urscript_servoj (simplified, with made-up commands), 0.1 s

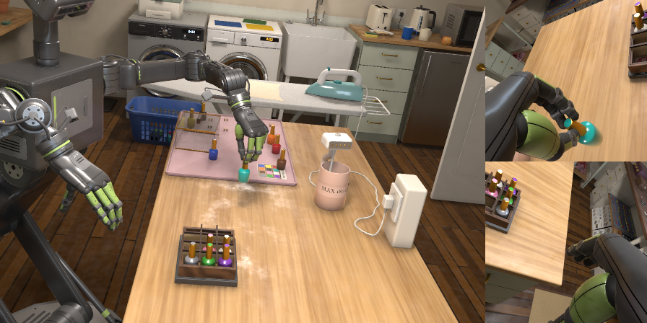R joints 138 86 -118 131 83 -73 39, 387 -312 1057, 0 0 -100, 99 15 0, 96, tips 15 -12 123, 21 106 124, 4 106 125, -13 107 122, -28 104 102. L joints 94 60 -85 106 81 -58 20, 524 211 1022, 6 -4 -100, -86 50 -7, 7, tips 15 -35 124, 24 -58 126, 6 -56 124, -10 -43 57, -21 -41 52. Torso joints 400. Base. Camera 969 -1081 1626, -30 86 -41, 92 38 11
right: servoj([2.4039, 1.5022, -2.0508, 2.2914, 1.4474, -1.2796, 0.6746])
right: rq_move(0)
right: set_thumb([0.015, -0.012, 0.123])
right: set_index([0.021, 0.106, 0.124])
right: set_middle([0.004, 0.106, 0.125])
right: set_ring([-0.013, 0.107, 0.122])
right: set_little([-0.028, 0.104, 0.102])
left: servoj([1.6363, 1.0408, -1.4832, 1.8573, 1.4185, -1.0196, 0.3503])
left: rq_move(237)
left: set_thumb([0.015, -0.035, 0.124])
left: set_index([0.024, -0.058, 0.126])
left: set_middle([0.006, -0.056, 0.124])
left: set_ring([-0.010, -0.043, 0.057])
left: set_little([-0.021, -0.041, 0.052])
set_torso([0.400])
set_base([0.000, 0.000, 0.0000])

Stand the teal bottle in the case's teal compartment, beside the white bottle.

right: servoj([2.4043, 1.5041, -2.0503, 2.2922, 1.4480, -1.2801, 0.6739])
left: servoj([1.6629, 0.8991, -1.5221, 1.8422, 1.3175, -1.0348, 0.5355])
left: rq_move(255)
left: set_thumb([0.017, -0.043, 0.122])
left: set_index([0.023, -0.051, 0.124])
left: set_middle([0.006, -0.054, 0.124])
left: set_ring([-0.010, -0.043, 0.056])
left: set_little([-0.022, -0.042, 0.051])
set_base([0.000, 0.000, 0.0001])
